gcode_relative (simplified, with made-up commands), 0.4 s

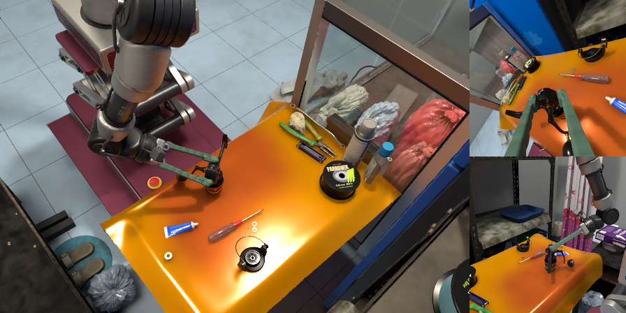R 478 -33 111, 54 66 -53, 52 -75 -41, 41. Camera 898 -342 909, -42 40 -82, 64 77 4

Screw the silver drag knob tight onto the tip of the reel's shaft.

G91 G1 X-3.5 Y1.1 Z0.1 A-0.1 B-0.1 C-16.9 S31.8
